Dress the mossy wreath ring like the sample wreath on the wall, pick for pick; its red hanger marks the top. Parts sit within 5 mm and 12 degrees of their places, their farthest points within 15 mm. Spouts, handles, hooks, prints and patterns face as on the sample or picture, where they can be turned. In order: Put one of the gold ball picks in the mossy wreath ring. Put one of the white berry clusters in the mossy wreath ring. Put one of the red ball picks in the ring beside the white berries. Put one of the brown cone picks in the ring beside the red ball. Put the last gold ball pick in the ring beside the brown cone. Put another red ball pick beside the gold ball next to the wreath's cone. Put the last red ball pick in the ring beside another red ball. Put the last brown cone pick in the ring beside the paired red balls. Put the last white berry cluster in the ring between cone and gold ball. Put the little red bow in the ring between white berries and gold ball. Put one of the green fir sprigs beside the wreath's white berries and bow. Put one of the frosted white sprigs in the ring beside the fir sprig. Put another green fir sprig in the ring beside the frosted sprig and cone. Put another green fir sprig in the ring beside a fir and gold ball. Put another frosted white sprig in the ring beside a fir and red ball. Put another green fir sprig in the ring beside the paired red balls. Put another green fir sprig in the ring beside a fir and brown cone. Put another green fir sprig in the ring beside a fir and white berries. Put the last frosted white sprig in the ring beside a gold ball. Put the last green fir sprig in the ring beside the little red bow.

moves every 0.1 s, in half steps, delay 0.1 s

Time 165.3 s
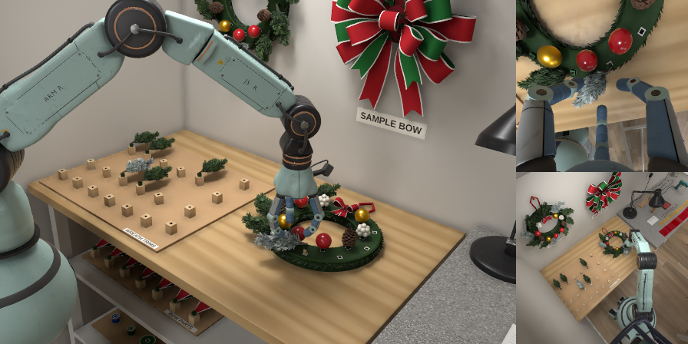C526 R522649489500600500511500401050t500463647i527516647m474515647e448542479

R525502504t500512500i489494500m511493500
R519504502t500513500i490494500m507496500
R512506501t500506500i495497500m505497500
R507508501t500506500i495497500m505497500
R504510501t500506500i494497500m505497500
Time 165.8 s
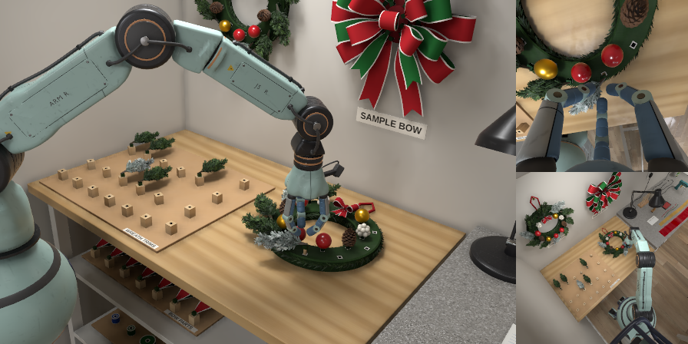C526 R528650490500600500511500401017t500482647i513507647m487508647e451546479

R502512501m505497500
R500514500t500506499i494497499m506497499
R500518500t500506499i495497499m506497499
R500524500t500505500
R502526501t500504500
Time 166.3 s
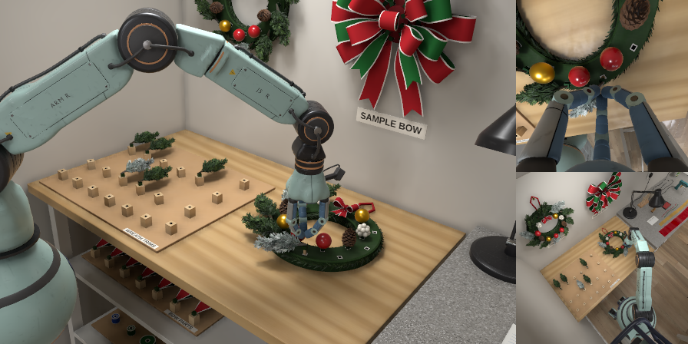C526 R528652490500600500511500401001t500489646i506503646m493504647e452548479

R502526501t500505500
R500524500t500506497i492496496m508495496
R500522500t500517490i479488484m522487484
Rt500526481i468481470m533481470
Rt500528479i465480466m535480466
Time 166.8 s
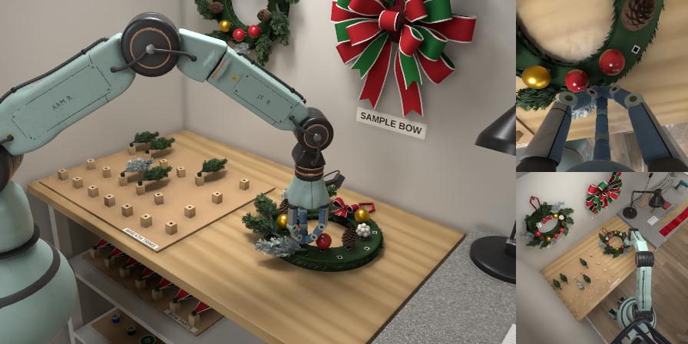C526 R529656490500600500511500401000t500493647i506503647m494503647e454550479

R500514500t500527480i466481467
Rm534481467
R500510500
R500502500
R499490502
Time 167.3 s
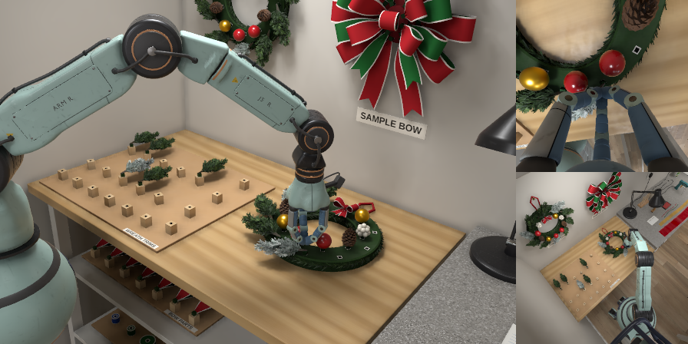C526 R529657490500600500511500401000t500494646i505502646m495502646e454550479

R496474502500498500500
R491462508500494500500
R474468533500480500500
R456476559500464500500t500526481i467481468m533481468
R436488582500446500500t500512490i480489482m520489482
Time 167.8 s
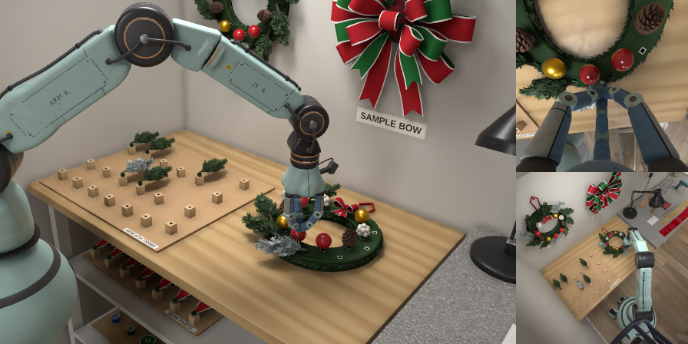C526 R525650495500600500522500402000t500494646i505503646m495503646e450546481

R423496597500430500500t500483500i510506498m490506498
R419500602499422502500t500463501i530518501m470517501
R419500602499416502500m465521502
R421500600502414501500t500473501i530517502
R419500602502410501500i516509500
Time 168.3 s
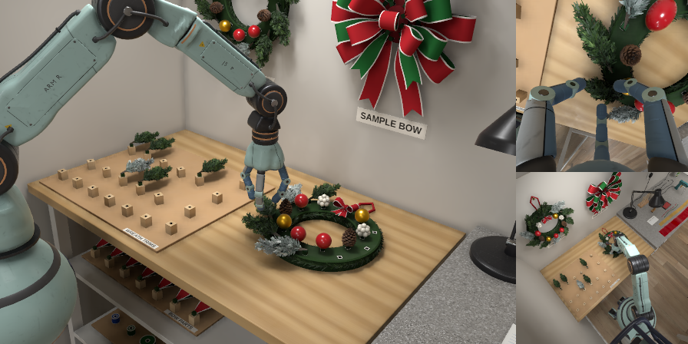C526 R504649522501600499580499440056t500461647i529517647m469517647e438537492

R421502600499406502500
R423500600499406502500i503502500
R425500599502404501500m500501500
R424500596502404501500
R427500593499406502500
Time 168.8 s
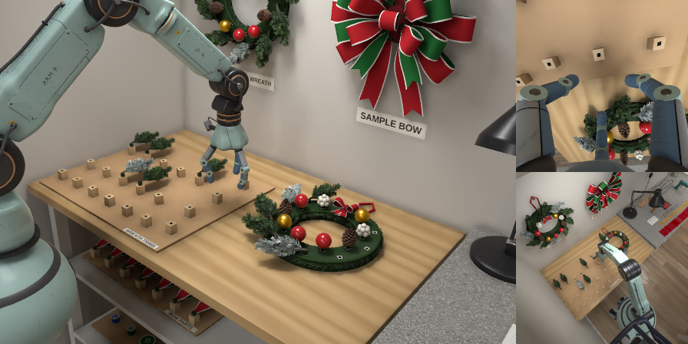C526 R484649547500600500598500518077t500453647i540523647m460523647e428534505

R427500593499406502500
R424502596500404500500
R424500596502404501500
R423500597502404501500
R422500602500404500500
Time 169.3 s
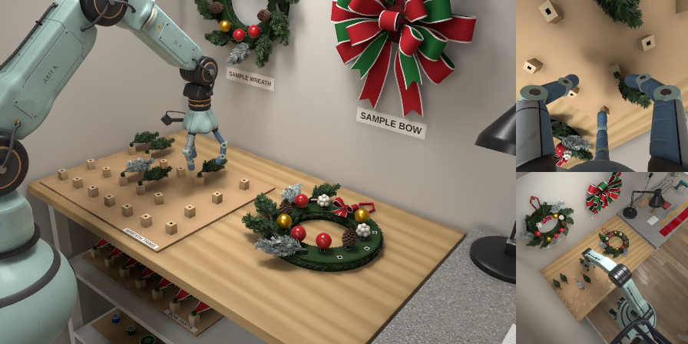C526 R461649575500600500537500593077t500453647i540523647m460524647e418536517

R423500600500408500500
R421500600500408500500
R421500600500412500500
R421500600502416501500
R422502599502424501500
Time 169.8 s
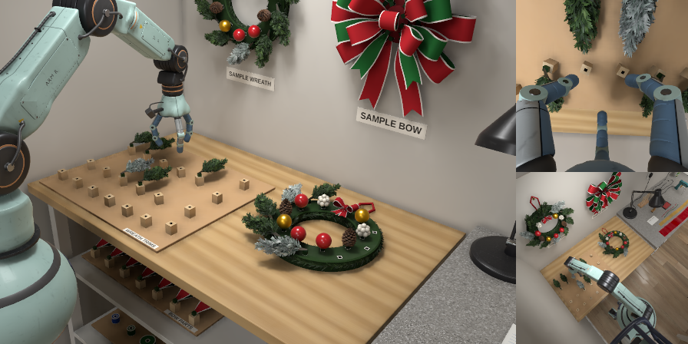C526 R439649603500600499453501588077t500453647i540523647m460524647e409544531

R424502596500432500500
R437504580500446500500
R453506560502462501500
R473506535502478501500
R490506513
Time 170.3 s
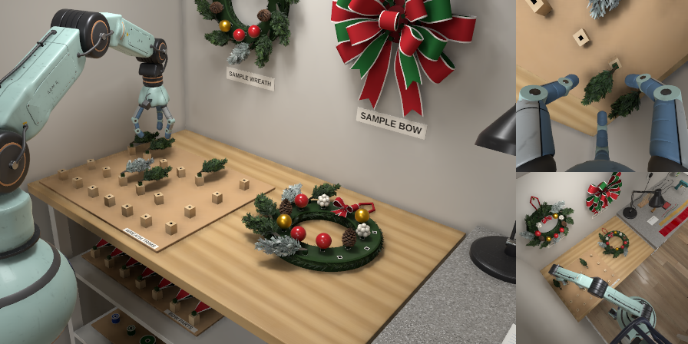C526 R422650625500600499415500553077t500453647i540523647m460524647e401559544

hold
hold
R500500500500500500500
hold
hold
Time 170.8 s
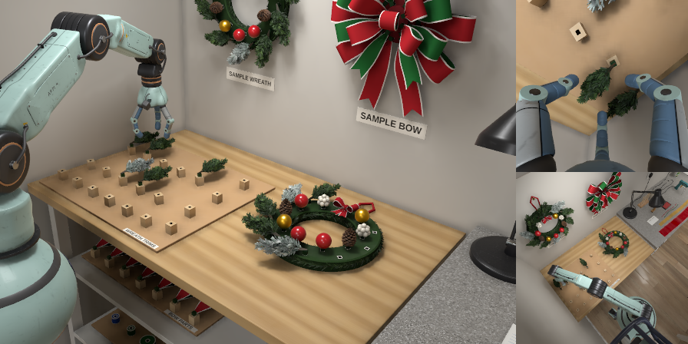C526 R421650626500600500414500551077t500453647i540523647m460524647e400561545

hold
R502512501
R502524501t500505500i496498500m504497500
R502530501
R502528501t500505500i496498500m504497500
R502524501t500505500i496498500m505497500
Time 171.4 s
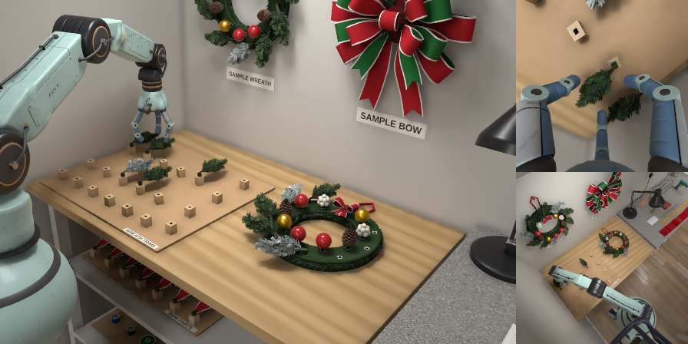C526 R422654626500600500414500551071t500457647i538522647m462522647e401563546

R500518500t500505500i496498500m505497500
R500510500t500505500i496497500m505497500
R500504500t500503499i496497499m504497499
Rt500511497i487492496m514491496
Rt500519494i478486492m523486491
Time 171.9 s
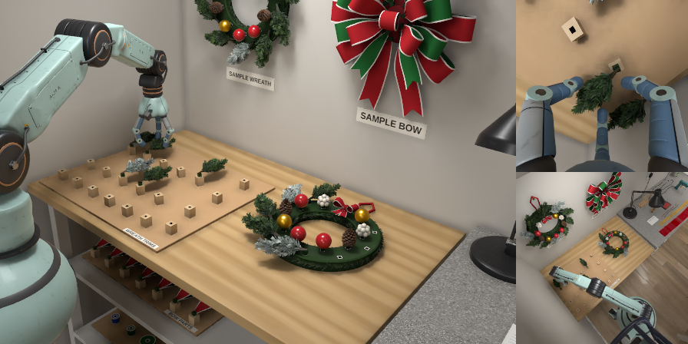C526 R422658626500600500414500551063t500461647i534520647m466520647e401565547

R500502500t500521494i476485491m525484490
Ri481486493m521484491
Ri486485493m514483493
Ri493485496m507481495
R500498500i496484496m505480495
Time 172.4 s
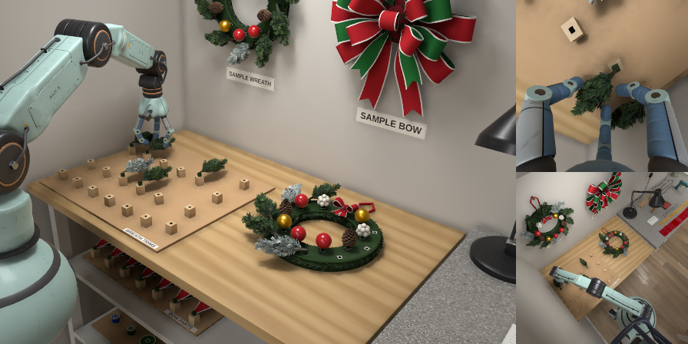C526 R422658626500600500414500551049t500460647i521519644m479520644e401565547

R500482500
R503464500t500522493i497484496m505480495
R505442494500502500500
R512430484500508500500i498484497m504481495
R531426461500518500500
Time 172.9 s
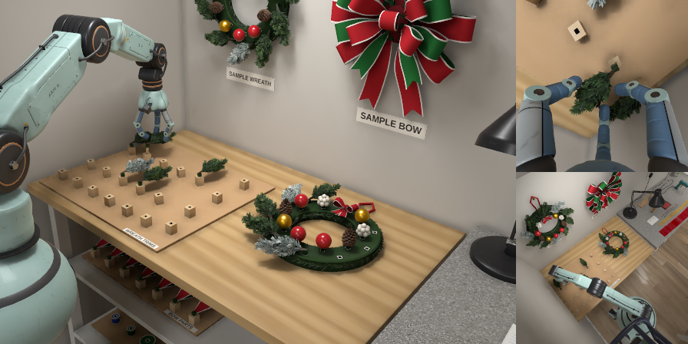C526 R422651626500600500415500552050t500458647i522517644m477518644e401561545

R551438436502530501500i500485497m503481495
R566456417502542501500
R573476407499552502500t500525493i501485498m501481496
R577490403499558502500
R576498404499560502500i502484497m501482496
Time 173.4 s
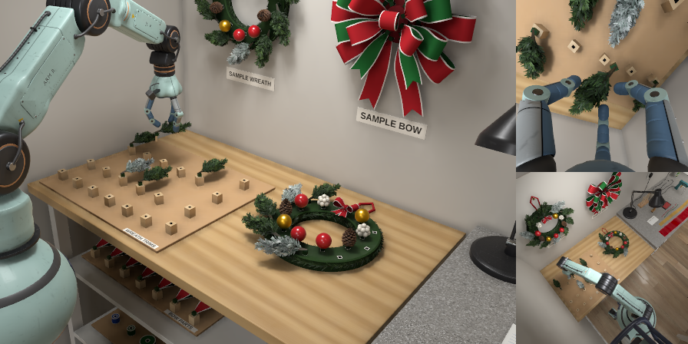C526 R437637608499600501436499577050t500457647i522516644m477516644e406543531

R576500404499564502500
R577500403499568502500
R577500403499570502500
R577500403499570502500
R577500405499572502500
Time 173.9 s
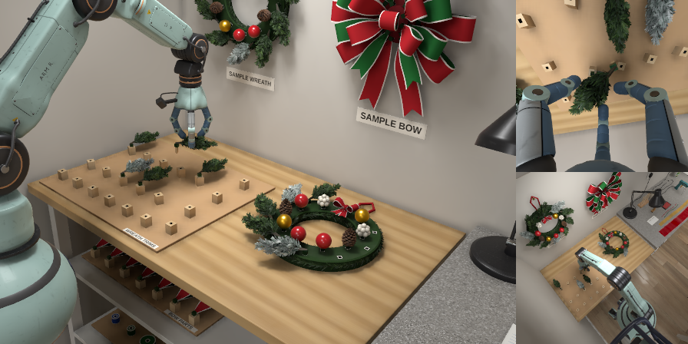C526 R458636581498600502494498600050t500457647i523515644m477516644e414533516

R576500404498574503500
R577500403498576503500
R576500404499574502500
R576500404499574502500
R577500403498576503500
